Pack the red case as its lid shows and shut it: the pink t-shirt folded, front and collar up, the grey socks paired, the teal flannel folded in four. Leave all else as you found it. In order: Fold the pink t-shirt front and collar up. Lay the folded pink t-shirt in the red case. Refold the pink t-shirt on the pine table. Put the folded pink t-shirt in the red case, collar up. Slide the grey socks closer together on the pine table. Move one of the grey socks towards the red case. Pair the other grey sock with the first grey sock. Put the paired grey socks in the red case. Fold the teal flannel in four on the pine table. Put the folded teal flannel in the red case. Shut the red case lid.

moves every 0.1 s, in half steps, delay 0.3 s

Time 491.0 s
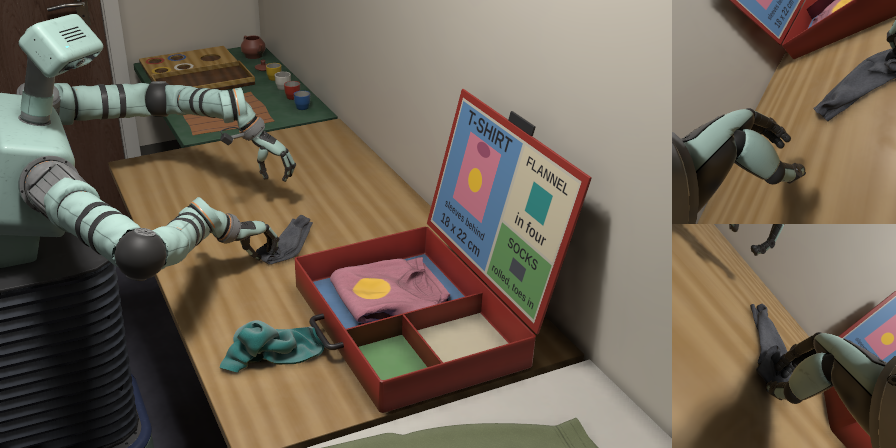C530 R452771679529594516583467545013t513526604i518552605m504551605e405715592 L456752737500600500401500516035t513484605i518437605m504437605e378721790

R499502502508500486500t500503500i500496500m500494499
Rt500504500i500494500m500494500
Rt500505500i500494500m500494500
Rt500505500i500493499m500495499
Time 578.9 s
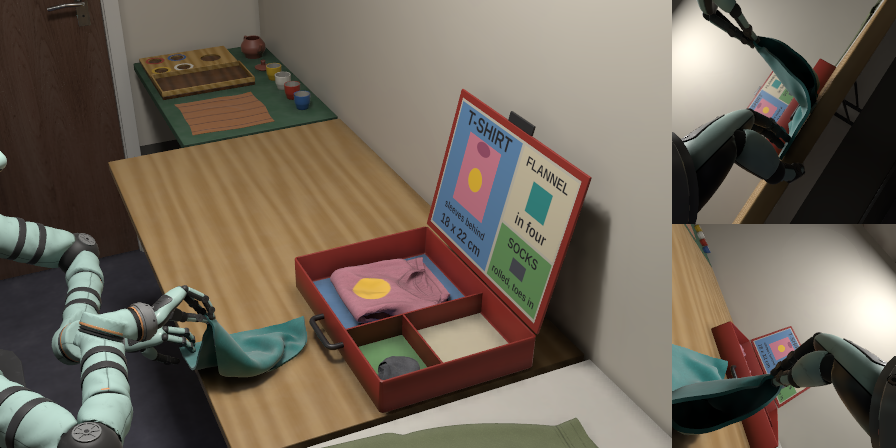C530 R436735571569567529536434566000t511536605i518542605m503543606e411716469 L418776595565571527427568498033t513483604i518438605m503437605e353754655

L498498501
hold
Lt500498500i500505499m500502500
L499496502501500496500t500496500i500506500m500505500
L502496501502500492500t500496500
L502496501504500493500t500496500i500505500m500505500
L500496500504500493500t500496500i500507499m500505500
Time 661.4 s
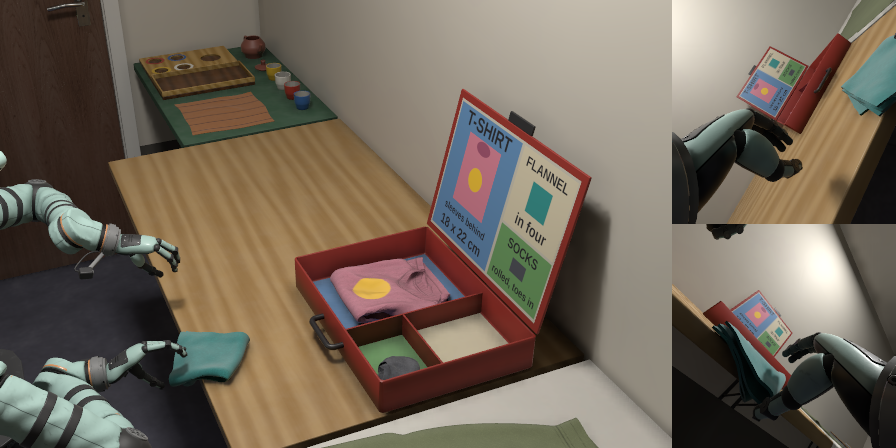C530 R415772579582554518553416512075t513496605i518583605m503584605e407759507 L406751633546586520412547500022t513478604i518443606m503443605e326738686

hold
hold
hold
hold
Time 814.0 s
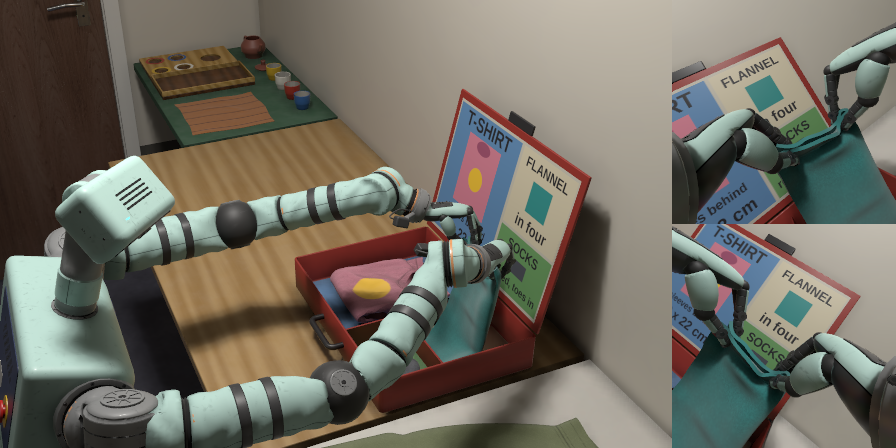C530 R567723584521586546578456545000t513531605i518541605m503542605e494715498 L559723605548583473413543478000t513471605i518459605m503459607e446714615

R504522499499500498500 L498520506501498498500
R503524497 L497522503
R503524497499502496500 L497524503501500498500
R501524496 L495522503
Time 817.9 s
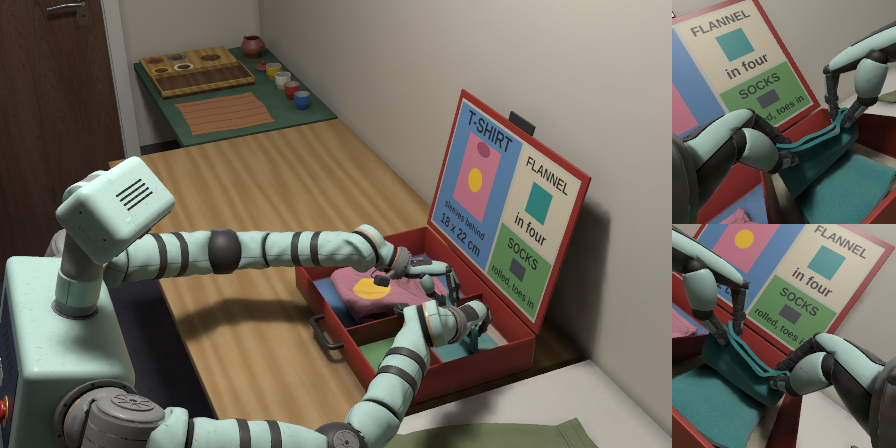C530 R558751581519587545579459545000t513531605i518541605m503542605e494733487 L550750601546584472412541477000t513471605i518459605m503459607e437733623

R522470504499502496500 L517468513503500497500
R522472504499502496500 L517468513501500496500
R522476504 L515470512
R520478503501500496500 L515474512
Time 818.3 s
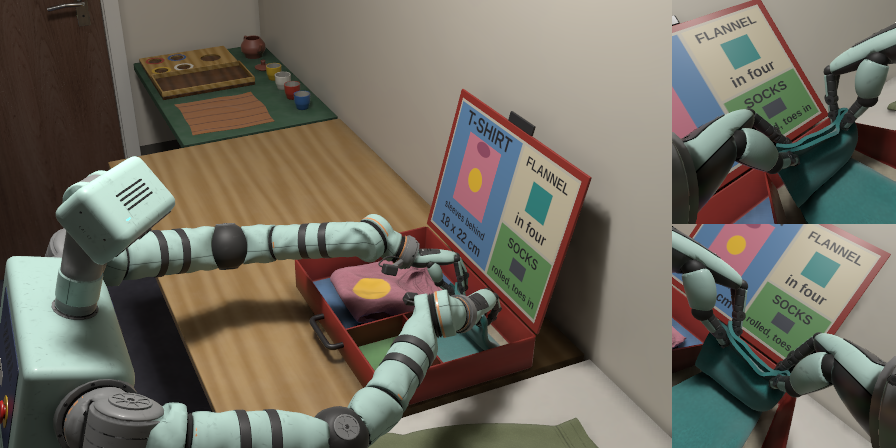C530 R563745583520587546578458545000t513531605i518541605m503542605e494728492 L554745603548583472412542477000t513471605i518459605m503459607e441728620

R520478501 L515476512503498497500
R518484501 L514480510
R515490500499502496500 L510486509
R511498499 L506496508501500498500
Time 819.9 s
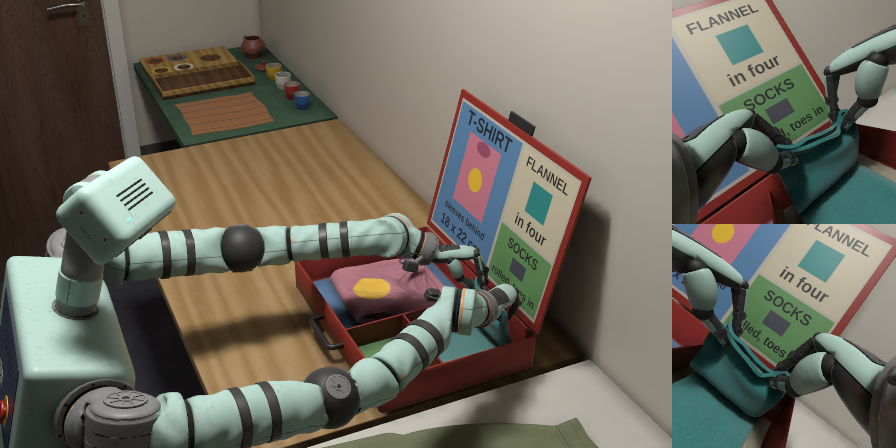C530 R571748586522586546577456545000t513531605i518541605m503542605e491725501 L563747606549583473413544477000t513471605i518459605m503459607e446725611

R477520484498500501500 L471516492499500504500e484512521
R475518483497500503500 L471516492
R477520486 L472516495499500504500
R483514487498500501500 L476512496
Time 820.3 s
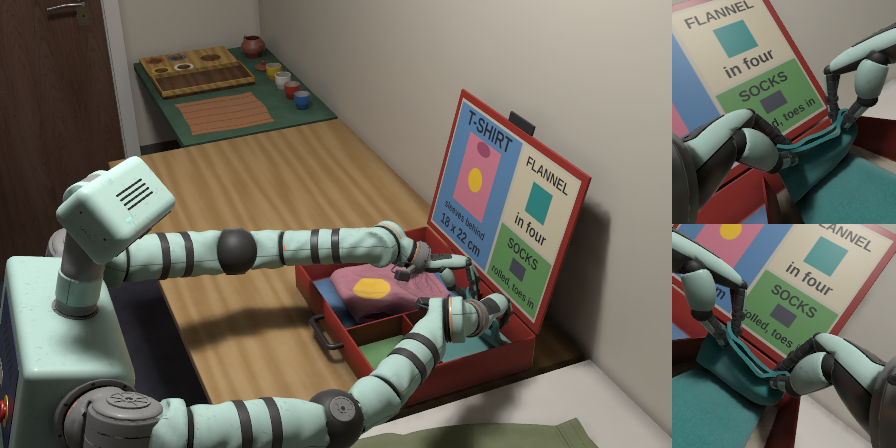C530 R567751584522586546578457545000t513531605i518541605m503542606e492729495 L558751604548583473413543477000t513470605i518459605m503459607e442729617

R487510488 L482506499499502502500
R492506492499500502500
L493498502
R500500494498500499500
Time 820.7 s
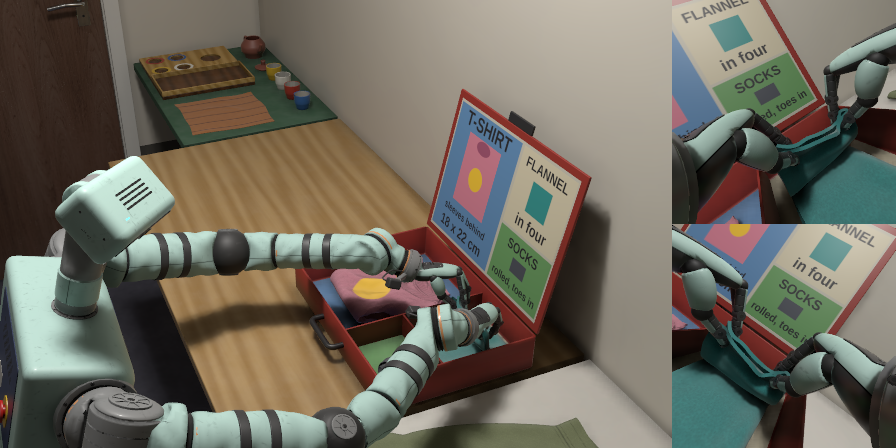C530 R562755582520587545579459545000t513531605i518541605m503542606e493733491 L554755602546584472412541477000t513470605i518459605m503459607e439732620

hold
L493496502
R496502493498500501500 L491498502499498502500
R492504492495500503500 L487500501499498504500
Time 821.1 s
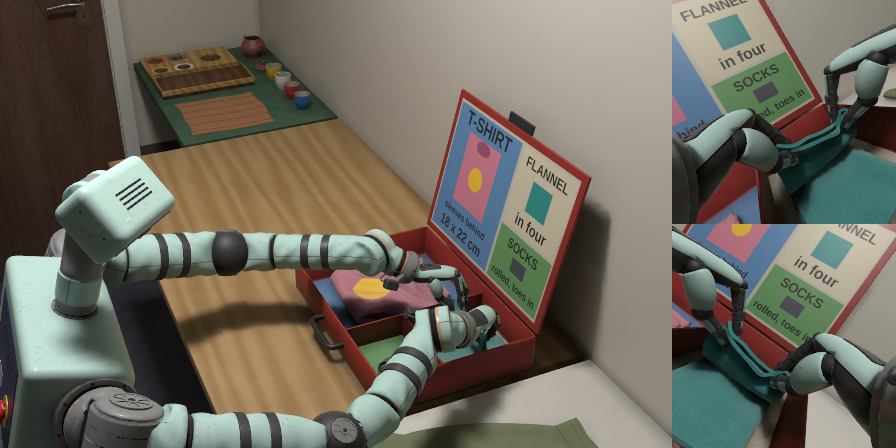C530 R562756582519588544579460545000t513531605i518541605m503542606e493733491 L554755602546584471411540477000t513470605i518459605m503459607e439732620

R490504491493500502500 L484502500498500506500
R487506488493502504500 L482504497498500508500
R485508488492502506500 L480504497497500510500
R485508488492502506500 L478504496497500510500
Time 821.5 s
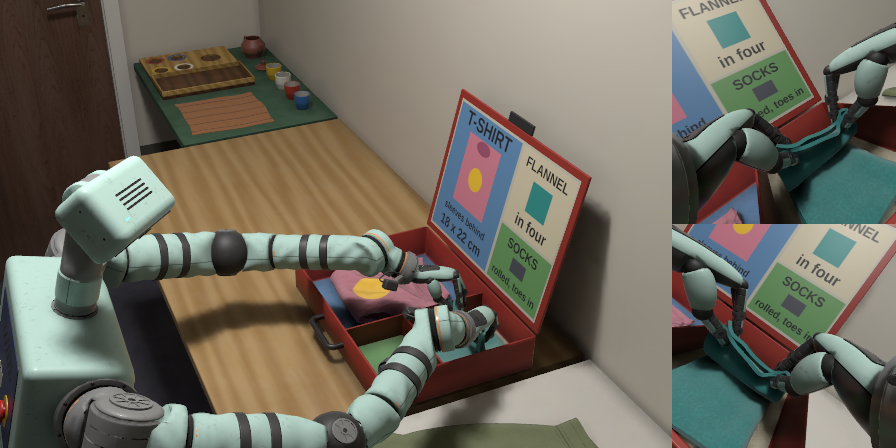C530 R560756582517589542580462547000t513531605i518541605m503542606e493733490 L552756602544585471410538476000t513470605i518459605m503459607e439733621

R485508488492502506500 L480506499498500508500
R485508488492502506500 L482506499496500507500
R488508489492500506500 L482506499496500507500
R490508491494500507500 L484506500497500510500
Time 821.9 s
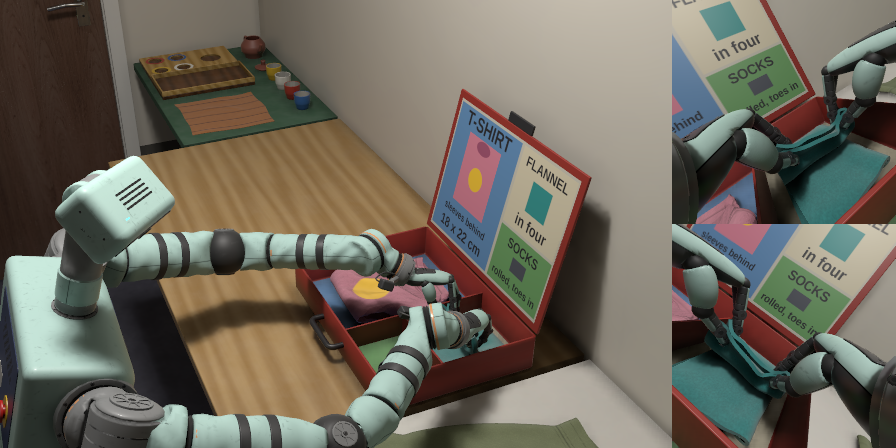C530 R557758580513592538582469547000t513531605i518541605m503542606e493733489 L548758600538587469408531475000t513470605i518459605m503459607e437733622

R490508491494500507500 L484506500497500510500
R490508489496500509500 L484506500498500508500
R490508489496500509500 L484506498496500507500
R490508489494500507500 L485504500496500509500
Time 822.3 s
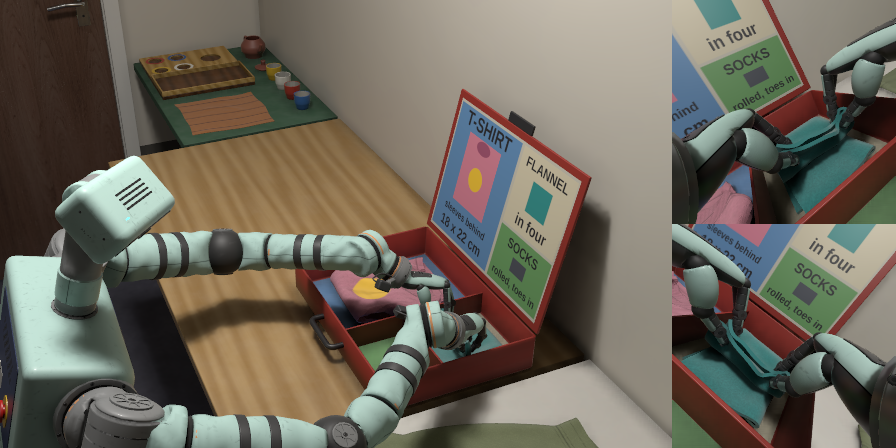C530 R554760579508594534584475548000t513531605i518541605m503542606e493733489 L545760599532588466406525475000t513471605i518459605m503459607e437734623

R492506492496500507500 L487504501497500510500
R494506492496502507500 L489504501498500508500
R496504493497502505500 L491502502498500506500
R498502493497500503500 L493500504498500506500
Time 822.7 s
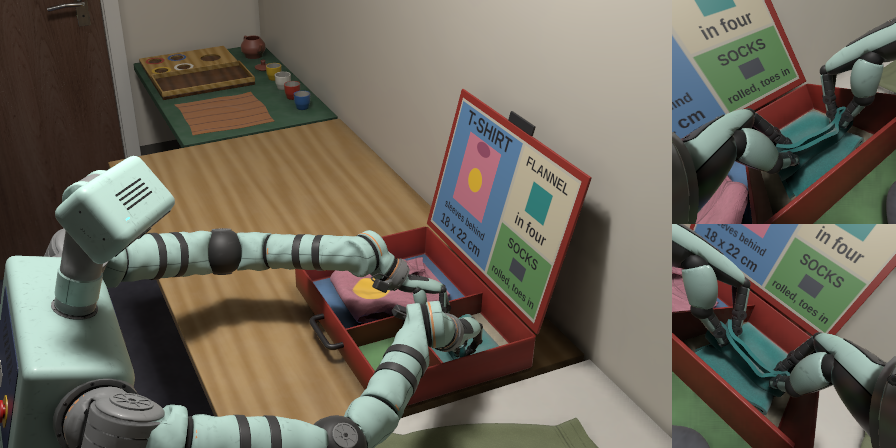C530 R552762578502595532585482549000t513531605i518541605m503542606e493733489 L543762598527589464405518474000t513471605i518459605m503459607e436734624

hold
R500500494498500501500 L495496503
hold
hold
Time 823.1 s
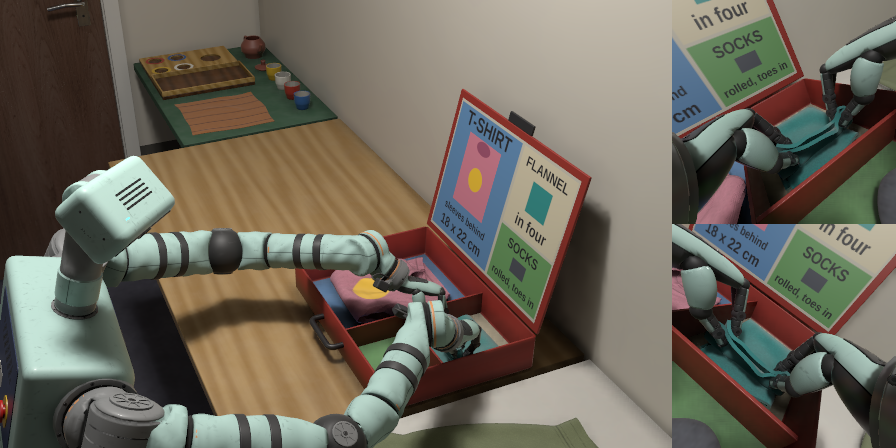C530 R551763578499595530586486549000t513531605i518541605m503542606e493733489 L542763598523590462404514474000t513471605i518459605m503459607e437733623

R505492497502502494500 L500490508502500494500
R511484499505502489500 L508482510504500491500
R516478500507500487500 L513474512505500489500
R520472501505500487500 L517466513505500487500
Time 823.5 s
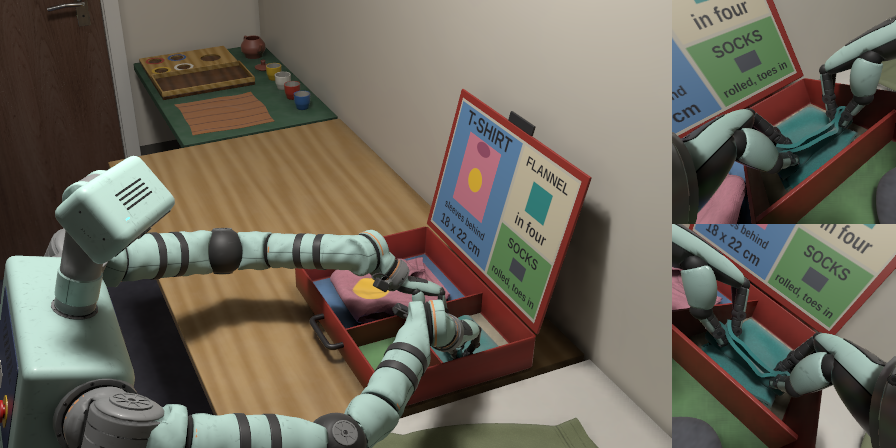C530 R551762578499595531586485548000t513531605i518541605m503542606e493733489 L542763598524590463405515474000t513471605i518459605m503459607e436734624

R522468502506500485500 L521464514506500485500
R524468502506500485500 L521462514506500485500
R526468503505500487500 L519462513506500485500
R524466502505500487500 L519464513505500487500
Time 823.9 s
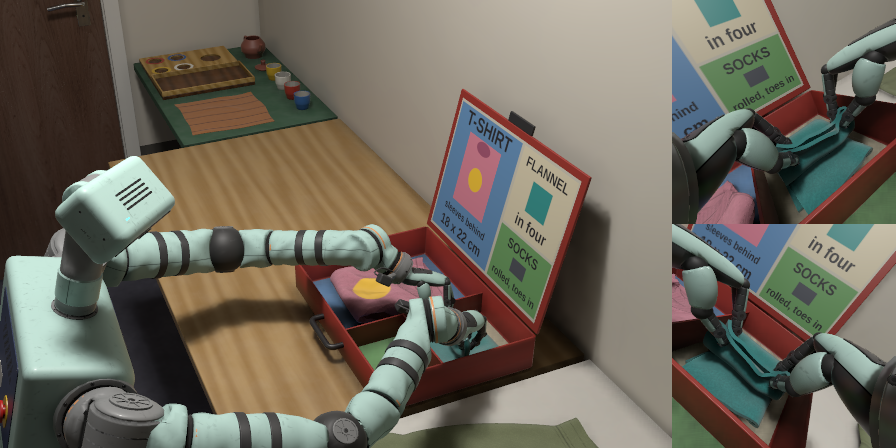C530 R555756580508593536584475548000t513531605i518541605m503542606e493732490 L547757600532588466406525475000t513470605i518459605m503459607e438731622

R524466504504502486500 L521462514505498487500
R526466505504502486500 L521460514505498487500
R526466505504500486500 L519464515505500487500
R526470505503500488500 L519466515505500489500
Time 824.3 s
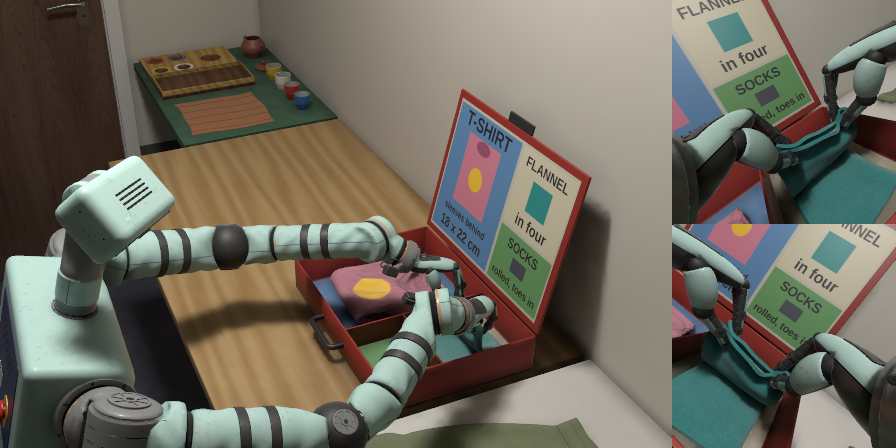C530 R561749582516590539582465546000t513531605i518541605m503542606e493728493 L553749602541586469409535476000t513470605i518459605m503459607e441728620

R526472505503500490500 L521468516504498491500
R526474505502502492500 L523470514504498493500
R524480502502502492500 L519474513503500495500
R518486501 L513484512503500495500
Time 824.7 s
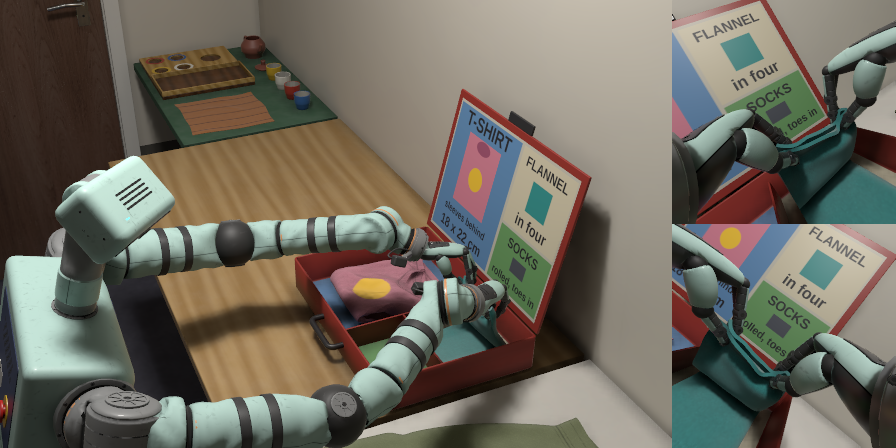C530 R567742584522588542578458546000t513531605i518541605m503542606e493724498 L559742605547584472412542477000t513470605i518459605m503459607e444724616

R511498499 L504498507
R503512495 L497510505
R500520494 L495518505
R498526493 L493522502
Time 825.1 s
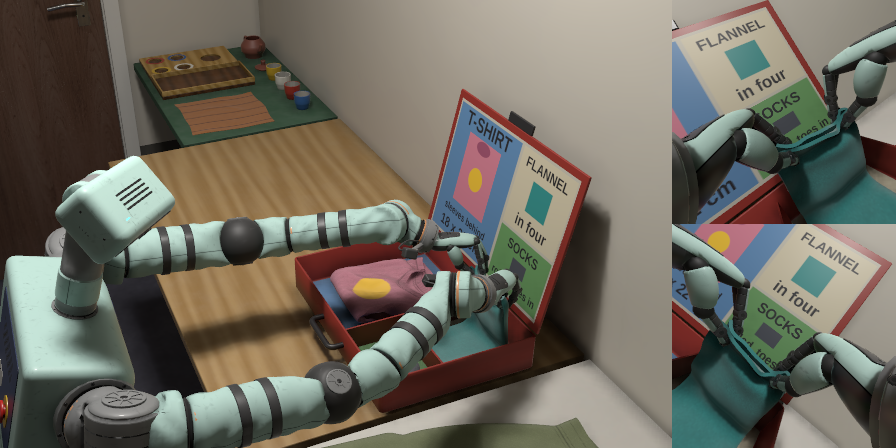C530 R572740586525587543578456545000t513531605i518541605m503542606e491719504 L564740607549583473413545478000t513470605i518459605m503459607e448719609

R494524490 L487520501
R490522489 L484518500500498500500
R485522488 L480518499
R481520487 L476516496499500502500
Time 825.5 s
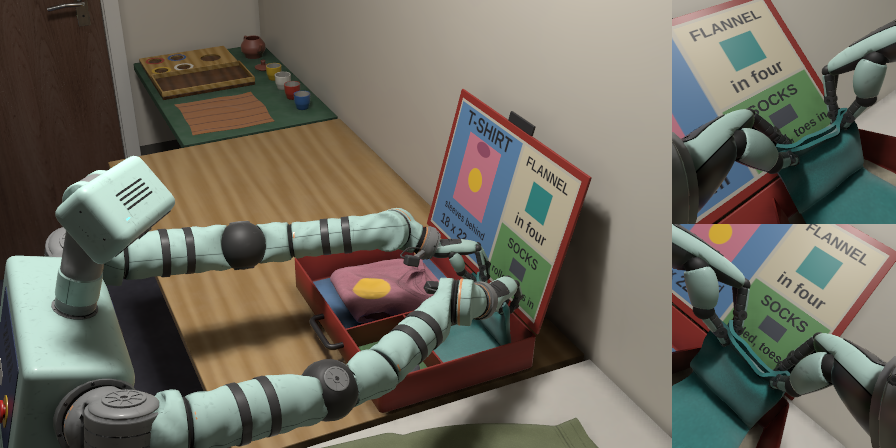C530 R572744586525587543578455545000t513531605i518541605m503542606e490721504 L564744607550582473413545478000t513470605i518459605m503459607e448721607

R481520485498500501500 L474516495
R481520485 L474518495
R481518487e503514482 L474516497499500502500
R483518487499500502500e502512484 L474514495e486512521
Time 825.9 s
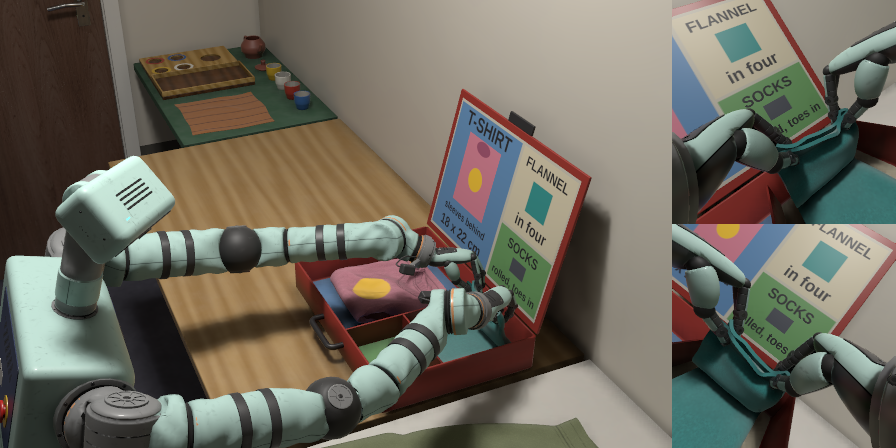C530 R569749585525587543578456545000t513531605i518541605m503542606e492726499 L561749605549583473413544478000t513470605i518459605m503459607e445726612

R483516487499500504500 L474512495499500502500
R483516485 L474512495499500504500
R485516488498500501500 L476512496
R485516488497500503500 L476514498499500502500
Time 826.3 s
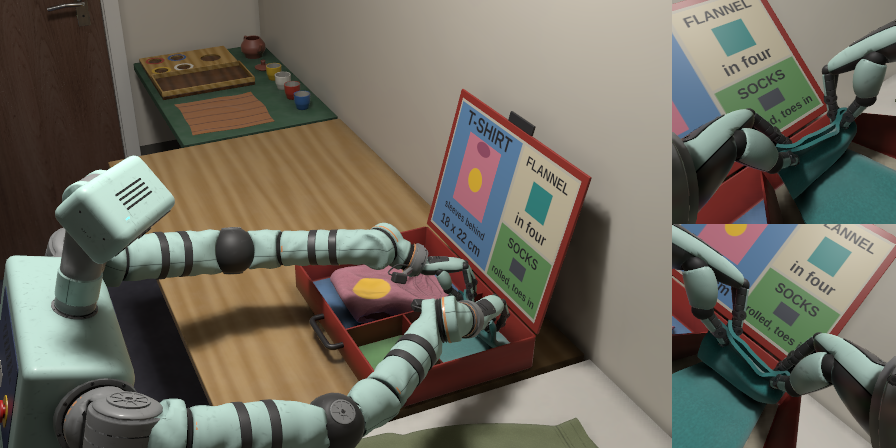C530 R565753584523587543579458545000t513531605i518541605m503542606e492730495 L557753604547583472412542477000t513470605i518459605m503459607e442730618

R485516488497500503500 L476514498499500504500
R487516488497500505500 L478514496498500508500
R487518488494500507500 L478514496498500508500
R487520488496500507500 L476516496496500507500
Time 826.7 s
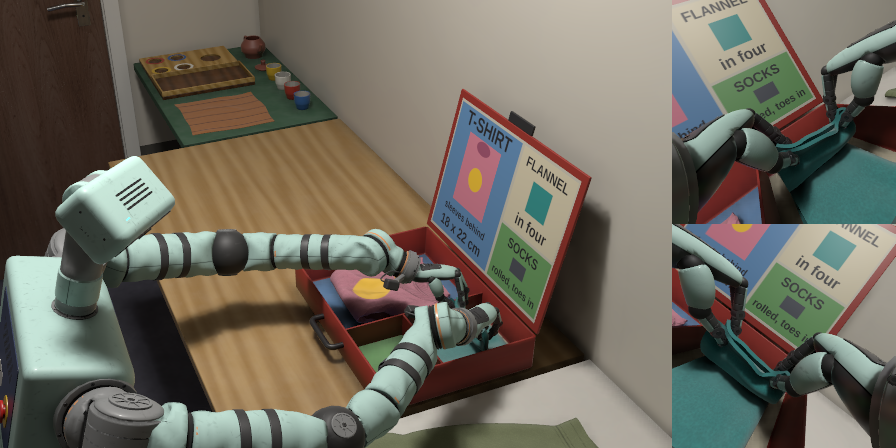C530 R562756582521588542579460545000t513531605i518541605m503542606e492733492 L553756602545584472411540477000t513470605i518459605m503459607e439733621

R487518488497500505500 L478516498496500507500
R488514489497500505500 L482514499498500506500
R492512490497500505500 L485510500498500506500
R496508493497502505500 L489504501
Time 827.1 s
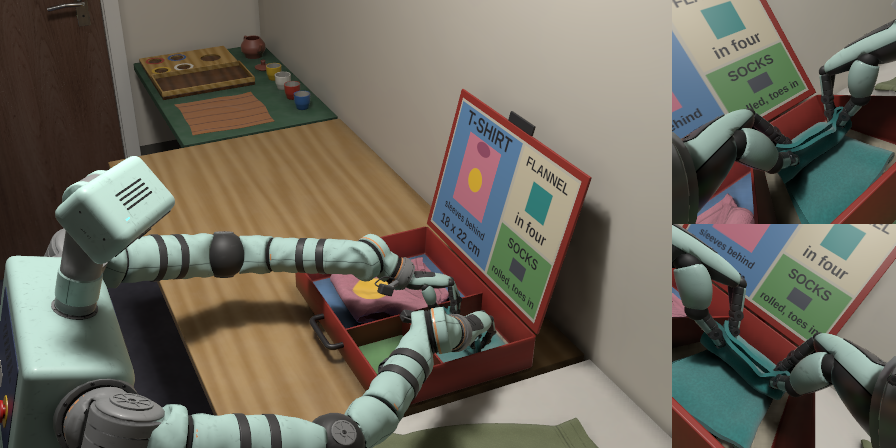C530 R559760581516590540581465546000t513531605i518541605m503542606e492735490 L549760601540586469409534476000t513470605i518459605m503459607e437735622

R498504493 L491500504499500502500
R498500493498500499500
R500500494
hold
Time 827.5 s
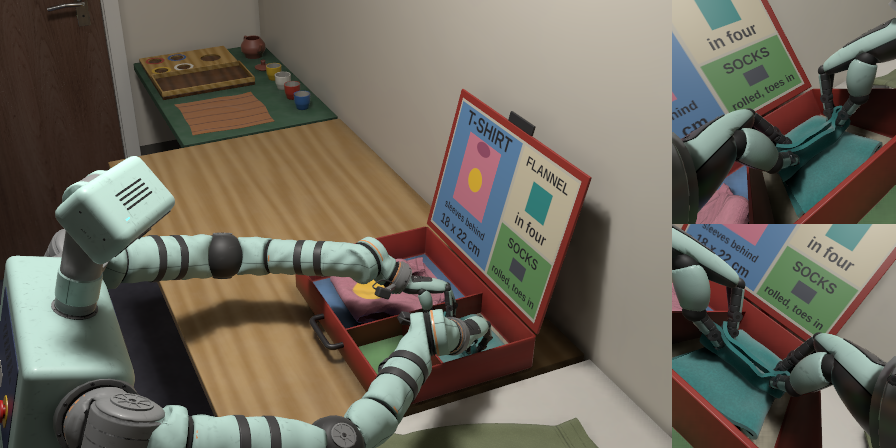C530 R558762581513591538583469546000t513531605i518541605m503542606e492735490 L547762600538587468408531475000t513470605i518459605m503459607e436736623

Rt506539477i497475485 Lt506460477
R500502492t504529485i498484491m501493495 L495498503t504470485i498516491m501509493
Rt501507496i500504500m501506499 Lt501492496i500495500m500492499
Rt500491500i500516501m501513500 Lt500508500i500487500m499485500
Rt500488500i500518500m500515499 L495496503t498511500i500485499m497486499
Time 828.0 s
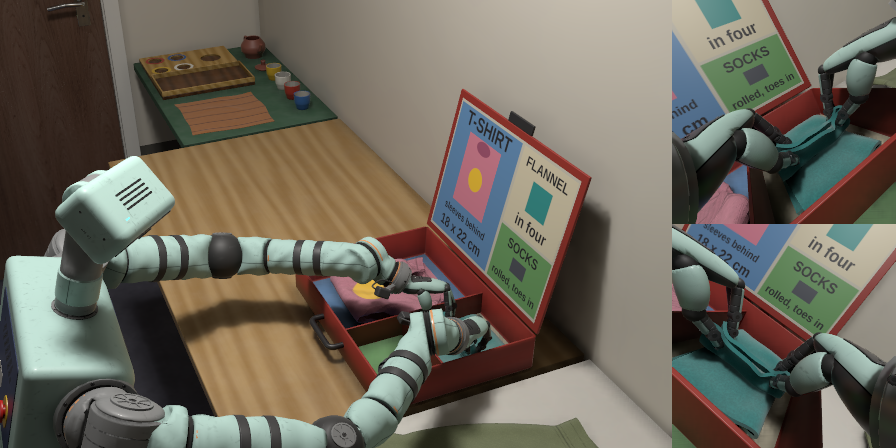C530 R557762581513592538583469547000t513531605i518541605m503542606e492735490 L547762600538587468408531475000t513470605i518458605m504458607e436736623

R497498497t499487500i499514498m500513499 L494494498t498513500i499486499m499488499
R494496498t500493500i500505499m500506500 Lt499506500i500493500m500495499
R494494498t500498500m500501500 L497494497i500499500
R494494498i500498501 L497494497
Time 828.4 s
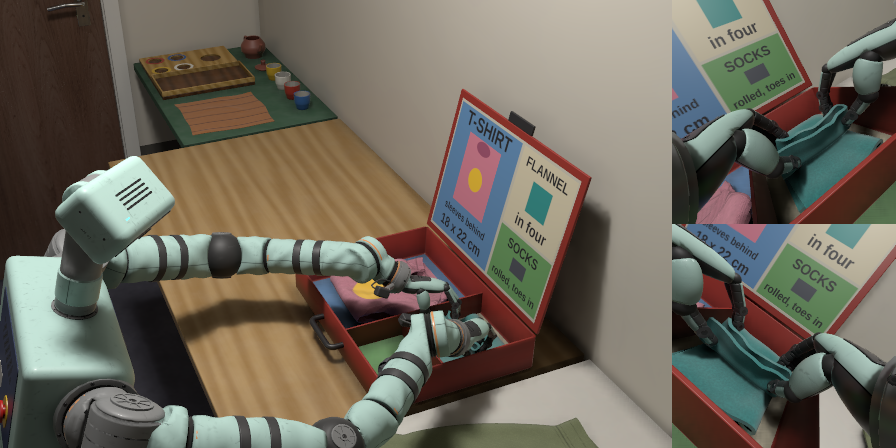C530 R558762580513592538583469547025t513521604i518559605m503558605e492735490 L547762601538587468408531475024t513479605i518442605m503443605e436736623

R494492498t500501500m500499500 L495492497t500499500
R494490498 L494490498
R494488498 L494488498
R495486497 L492484498
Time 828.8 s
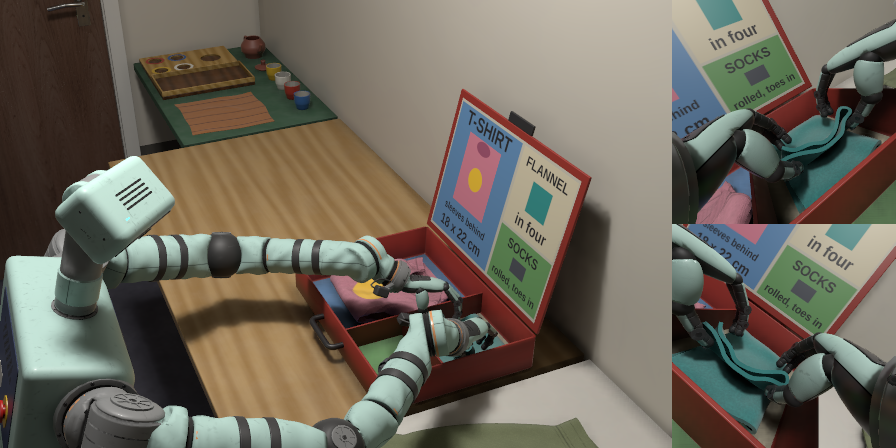C530 R557762580513592538583469547027t513519604i518559605m504559605e492735489 L547762600538587468408531475027t513481604i518441605m503441605e436736624

R495482497 L492482498
R493480496 L493482496
R493480496 L493480496
R494478498 L495478497
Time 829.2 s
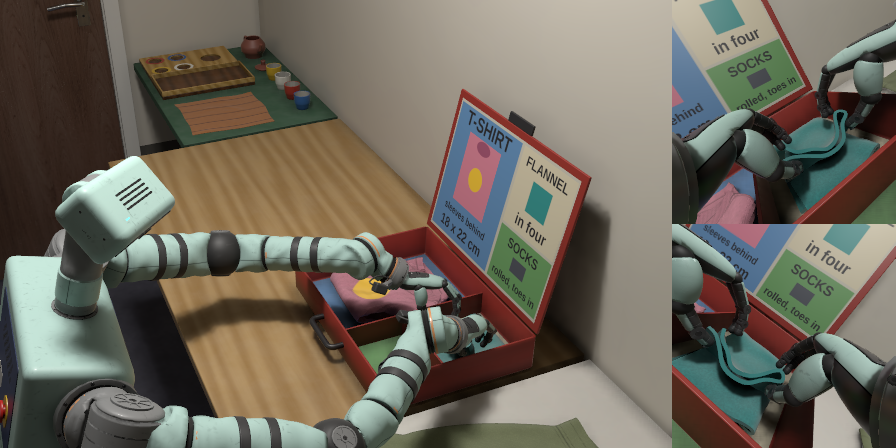C530 R557759579513592538583469547027t513520604i518558606m504559605e493734488 L546759600538587469408531475027t513480604i518441605m503441605e435735625

R494472498 L495474497
R493468496 L493468496
R492462498 L493462496
R494460498 L494460498
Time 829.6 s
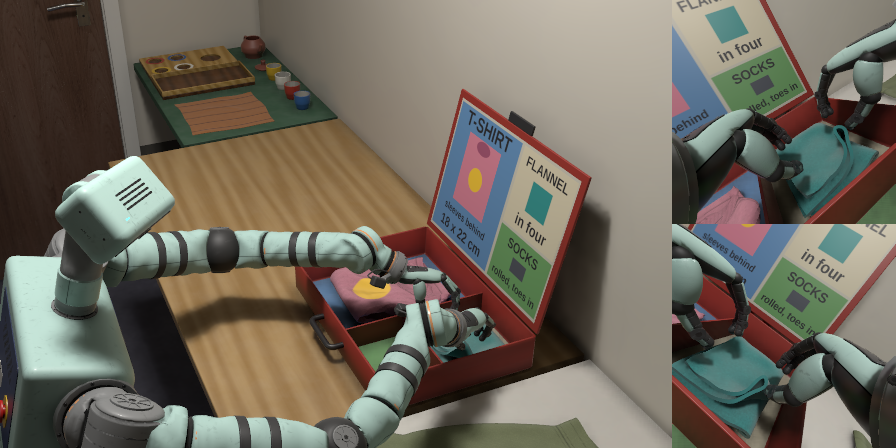C530 R556755579513592538583469547027t513520604i518558606m504559605e493733488 L545755600538587469408531475027t513480604i518441605m503441605e435733626

R495468497 L494466498
R495476497 L495476497
L497486497
hold
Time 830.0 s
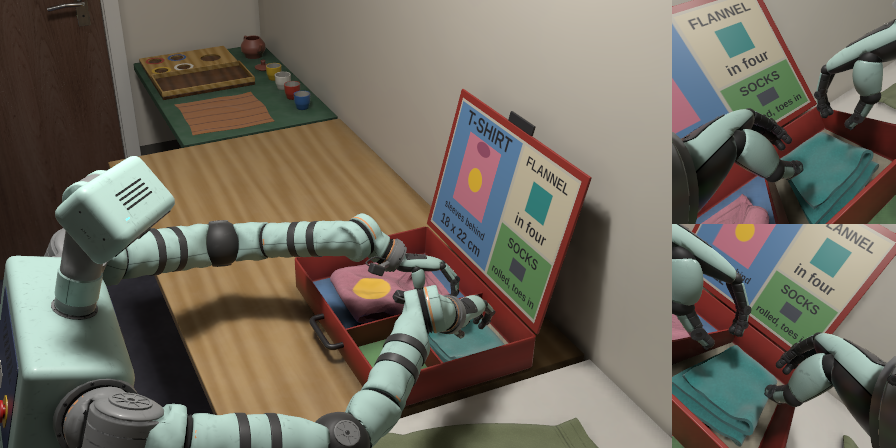C530 R555748579513592538583469547027t513520604i518558606m504559605e494730487 L544748600538587469408531475027t513480604i518441605m503441605e435730627

R498496499
hold
hold
hold
hold
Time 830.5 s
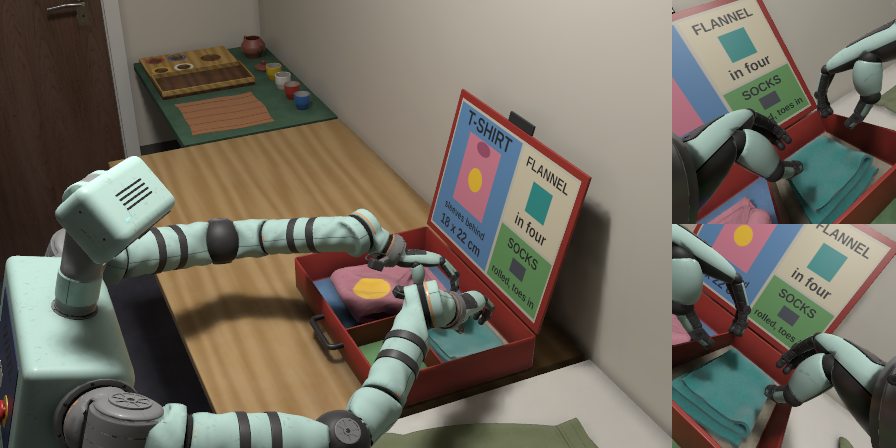C530 R555746579513592538583469547027t513520604i518558606m504559605e494729487 L544746600538587468408531475027t513480604i518441605m503441605e435730627

R495496497 L497494497
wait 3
B501504500
B502515500
L497498503 B503530500
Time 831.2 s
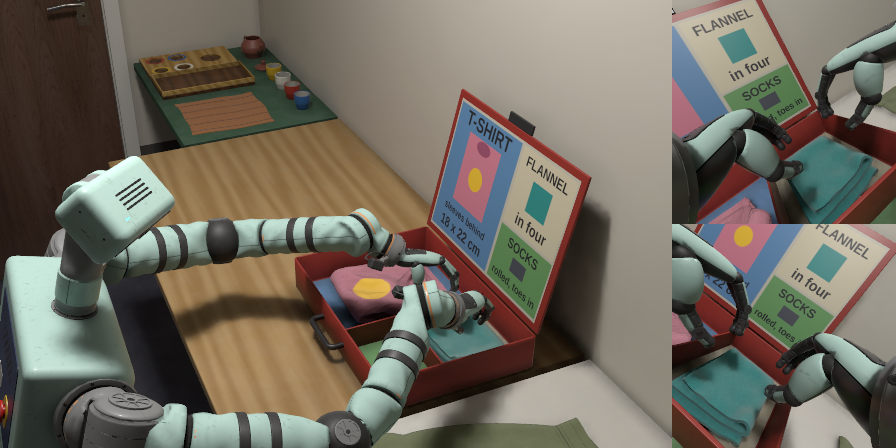C530 R555746579513592538583469547027t513520604i518558606m504559605e494730487 L544746599538587468408531475027t513480604i518441605m503441605e435730627

B504543500
B506551500
B506553500
B505550500
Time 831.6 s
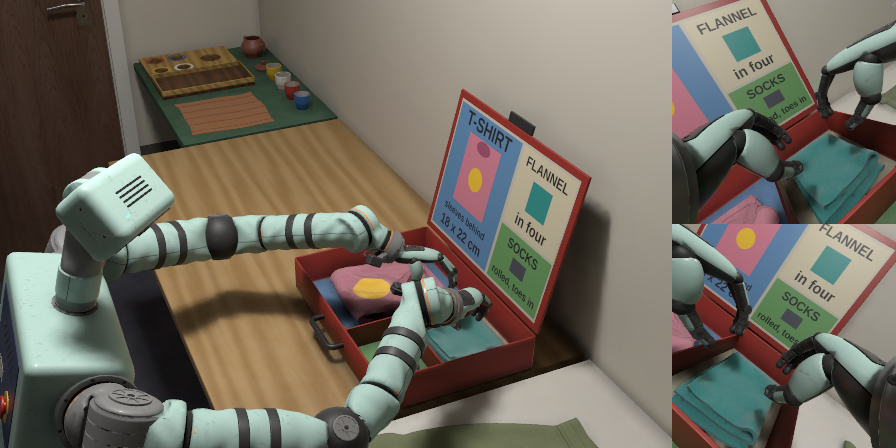C530 R553746586513591538583469547027t513520604i518558606m504559605e491729499 L542746607538587469408531476027t513480604i518441605m503441605e432730639

B504542500
B503528500
B502513500
hold
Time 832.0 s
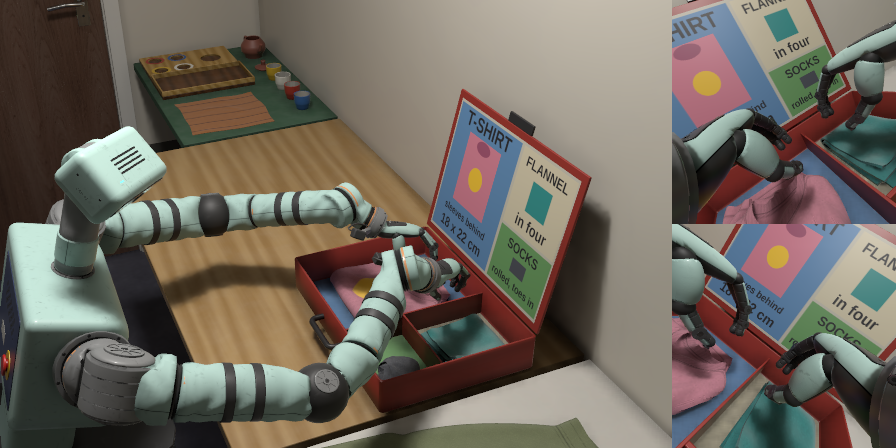C530 R546746610513592537583469547027t513520604i518558606m504559605e485730519 L535746631538587468408531475027t513480604i518441605m503441605e426730659

hold
hold
L495498505500500500500
hold
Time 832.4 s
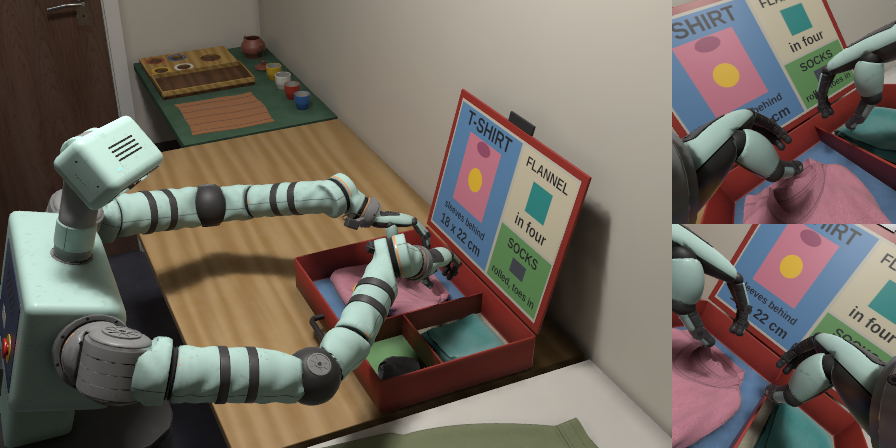C530 R545746614513592538583469547027t513520604i518558606m504559605e484730522 L534746635538587469408531476027t513480604i518441605m503441605e425730662

hold
hold
R496494491 L498494501494496498500t500503500i500497500m500498500
R494490484500502500500 L496492509488492497500t500509500i500492500m500492500
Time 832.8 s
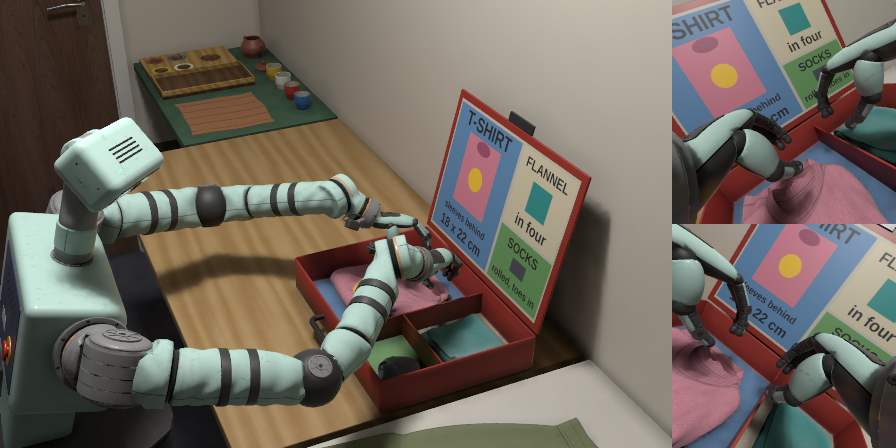C530 R544746614513592538583469547027t513520604i518558606m504559605e484730523 L534746635538587469408531476027t513480604i518441605m503441605e425730662

R490486475502504501500 L494490517487490495500t500512500i500489500m500489500
R489482464502504501500 L492486523485490494500t500509500
R487478453502504501500 L492482529481488495500
R485474445 L491480533479488494500
